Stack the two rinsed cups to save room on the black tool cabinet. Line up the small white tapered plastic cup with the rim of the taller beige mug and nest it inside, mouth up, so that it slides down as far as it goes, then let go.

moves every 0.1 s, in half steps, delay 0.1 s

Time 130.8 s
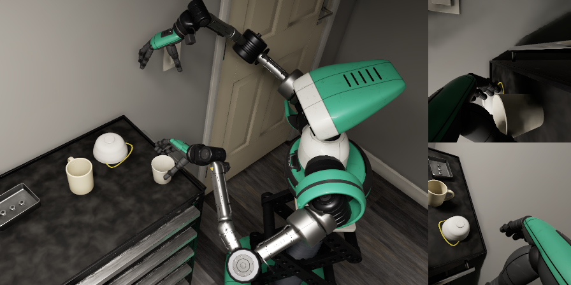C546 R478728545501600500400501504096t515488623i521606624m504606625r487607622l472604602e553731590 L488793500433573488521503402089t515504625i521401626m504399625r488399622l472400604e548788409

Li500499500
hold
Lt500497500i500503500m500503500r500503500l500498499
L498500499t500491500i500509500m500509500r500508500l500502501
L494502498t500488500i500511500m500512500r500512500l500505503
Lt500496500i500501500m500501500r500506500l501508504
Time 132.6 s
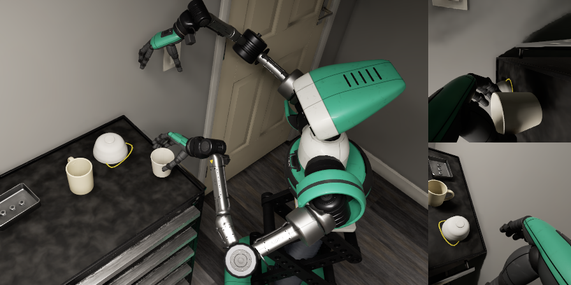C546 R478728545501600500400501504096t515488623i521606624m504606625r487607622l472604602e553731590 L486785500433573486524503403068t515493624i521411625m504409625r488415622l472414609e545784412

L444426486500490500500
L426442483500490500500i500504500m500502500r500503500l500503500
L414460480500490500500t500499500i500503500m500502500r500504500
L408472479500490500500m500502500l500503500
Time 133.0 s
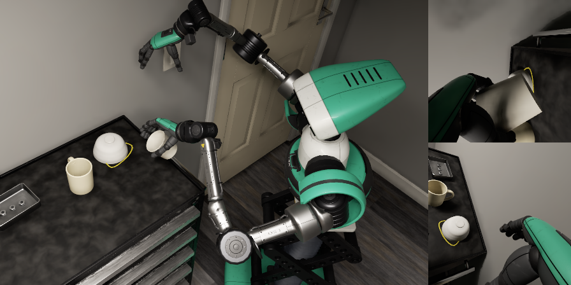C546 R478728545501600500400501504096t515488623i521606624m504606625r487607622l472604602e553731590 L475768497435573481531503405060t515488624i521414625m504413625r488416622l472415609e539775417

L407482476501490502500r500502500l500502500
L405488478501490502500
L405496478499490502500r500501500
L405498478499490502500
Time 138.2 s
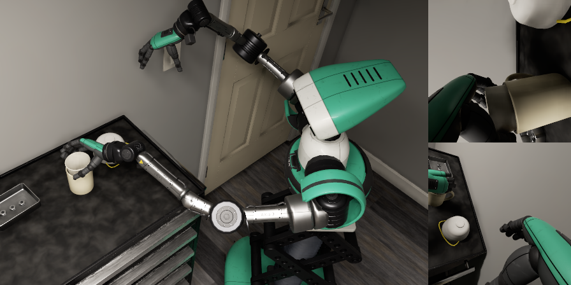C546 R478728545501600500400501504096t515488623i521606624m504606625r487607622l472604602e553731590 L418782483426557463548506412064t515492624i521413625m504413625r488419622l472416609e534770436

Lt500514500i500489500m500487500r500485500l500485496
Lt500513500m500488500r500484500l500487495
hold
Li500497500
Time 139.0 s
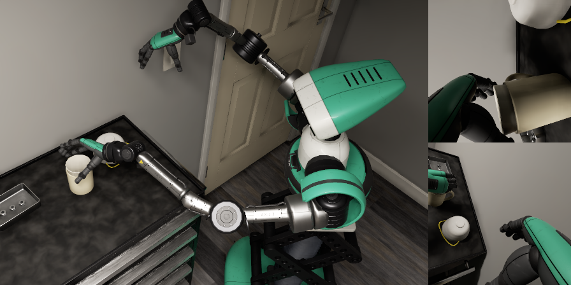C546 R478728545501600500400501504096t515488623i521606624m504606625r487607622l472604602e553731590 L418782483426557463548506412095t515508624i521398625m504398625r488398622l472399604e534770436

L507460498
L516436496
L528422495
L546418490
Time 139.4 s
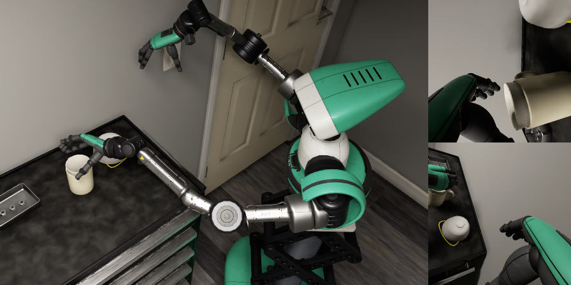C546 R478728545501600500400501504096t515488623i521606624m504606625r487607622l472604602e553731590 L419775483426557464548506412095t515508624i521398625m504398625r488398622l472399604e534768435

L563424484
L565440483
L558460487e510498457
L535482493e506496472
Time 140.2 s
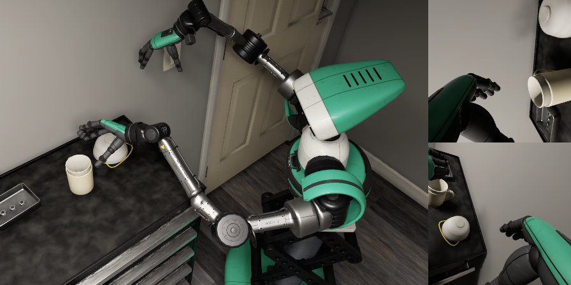C546 R478728545501600500400501504096t515488623i521606624m504606625r487607622l472604602e553731590 L435757479426557464548506412095t515508624i521398625m504398625r488398622l472399604e536765422

hold
hold
hold
hold
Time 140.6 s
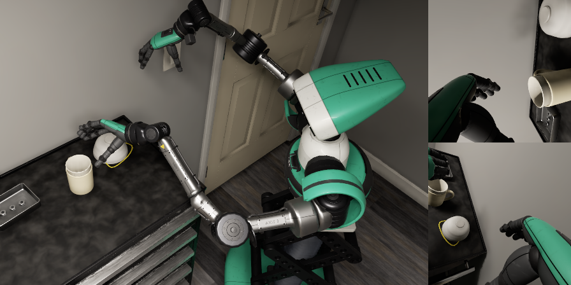C546 R478728545501600500400501504096t515488623i521606624m504606625r487607622l472604602e553731590 L435757479426557463548506412095t515508624i521398625m504398625r488398622l472399604e536765423

hold
hold
hold
hold
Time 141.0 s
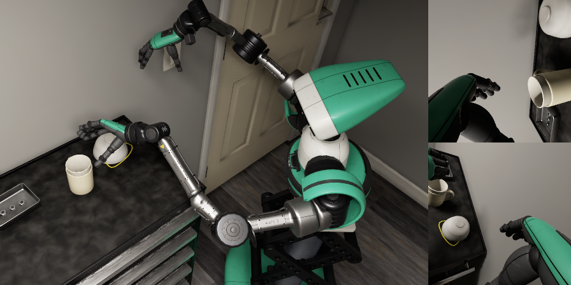C546 R478728545501600500400501504096t515488623i521606624m504606625r487607622l472604602e553731590 L435757479426557463548506412095t515508624i521398625m504398625r488398622l472399604e536765423

hold
hold
hold
hold
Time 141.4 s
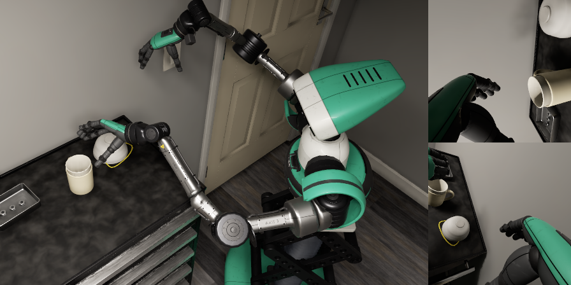C546 R478728545501600500400501504096t515488623i521606624m504606625r487607622l472604602e553731590 L435757479426557463548506412095t515508624i521398625m504398625r488398622l472399604e536765423

done
